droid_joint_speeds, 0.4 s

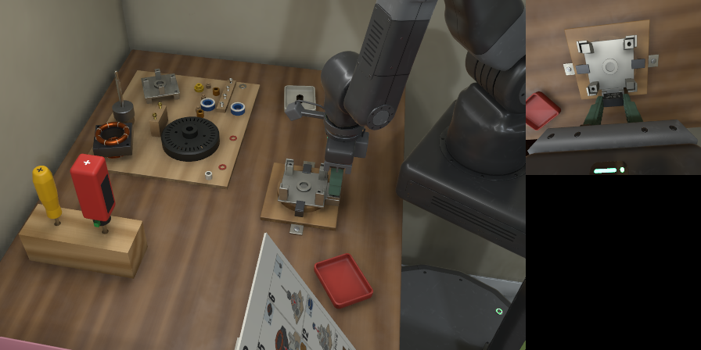R joints -57 42 128 -1 10 33, 260 186 855, 0 0 -100, 43 -90 0, 35. Torso joints 508. Camera -86 896 1633, 42 -58 -70, -81 -59 1

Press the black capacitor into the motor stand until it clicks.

[0.00, 0.05, -0.01, 0.00, -0.04, 0.00, 0.76, 0.000]
